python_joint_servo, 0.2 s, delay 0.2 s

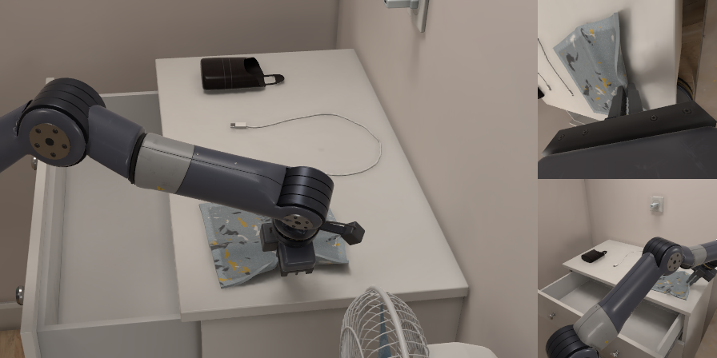R joints 20 64 33 26 94 -23, 665 -113 982, -1 47 -88, 3 -88 -47, 7. Torso joints 511. Camera 466 -1152 1897, 13 80 -59, 99 -15 2
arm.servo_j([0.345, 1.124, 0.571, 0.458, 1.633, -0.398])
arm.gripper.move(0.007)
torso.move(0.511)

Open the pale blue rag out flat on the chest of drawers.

arm.servo_j([0.358, 1.135, 0.553, 0.444, 1.638, -0.408])
arm.gripper.move(0.024)
